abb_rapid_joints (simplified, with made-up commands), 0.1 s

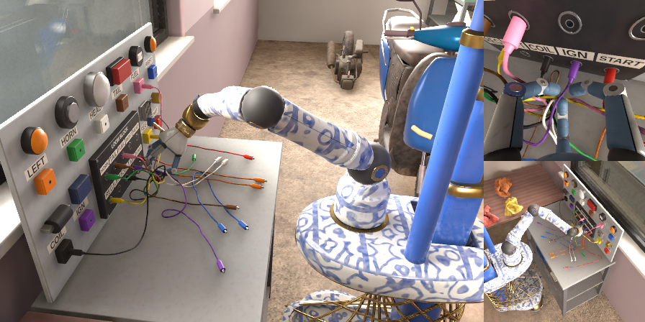R joints -26 55 -67 98 105 72 31, 677 -57 74, 63 36 -69, -10 -84 -53, 18, tips 0 -16 133, 13 9 133, -18 7 134. Torso joints 420. Base. Camera 264 972 742, 11 -85 -51, -99 -13 1
MoveAbsJ [-25.9,55.5,-66.9,98.4,105.3,72.2,31.0], v10, fine, tool0;
g_MoveTo 18.3;
Set_thumb [0.0,-15.7,132.9];
Set_index [13.5,8.9,133.3];
Set_middle [-18.4,6.8,133.5];
Set_torso [420.1];
Set_base [0.0,0.0,0.0];

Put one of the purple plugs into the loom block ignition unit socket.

MoveAbsJ [-33.6,51.6,-74.3,104.1,97.9,71.0,38.7], v400, fine, tool0;
g_MoveTo 18.0;
Set_thumb [0.0,-15.6,132.9];
Set_index [13.1,7.6,132.4];
Set_middle [-18.6,5.8,134.1];
Set_base [-0.1,0.0,0.0];
